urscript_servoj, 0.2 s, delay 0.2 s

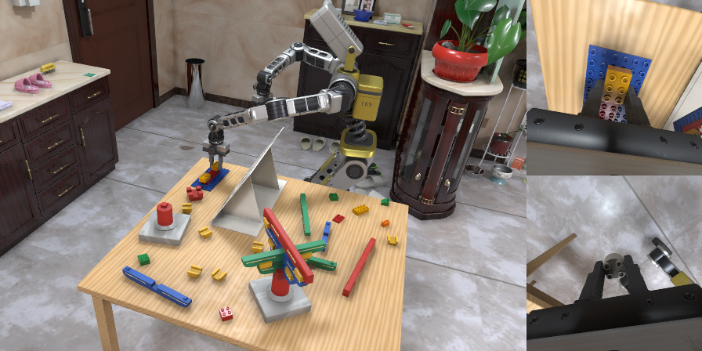R joints 97 24 -110 94 -85 72 103, 449 -80 117, 0 0 -100, -57 -82 0, 30. L joints 88 42 -119 57 106 -64 94, 542 375 41, 0 0 -100, -99 14 0, 31. Torso joints 372. Base. Camera 9 1921 1011, 17 -83 -52, -97 -24 7
servoj([1.6863, 0.4270, -1.9201, 1.6447, -1.4795, 1.2618, 1.7905]) # right
rq_move(185) # right
servoj([1.5420, 0.7364, -2.0752, 0.9993, 1.8561, -1.1250, 1.6360]) # left
rq_move(184) # left
set_torso([0.372])
set_base([0.000, 0.000, 0.0000])

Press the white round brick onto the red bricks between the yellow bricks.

servoj([1.6874, 0.4272, -1.9197, 1.6450, -1.4789, 1.2624, 1.7904]) # right
rq_move(254) # right
servoj([1.5419, 0.7368, -2.0744, 0.9998, 1.8552, -1.1260, 1.6358]) # left
rq_move(144) # left
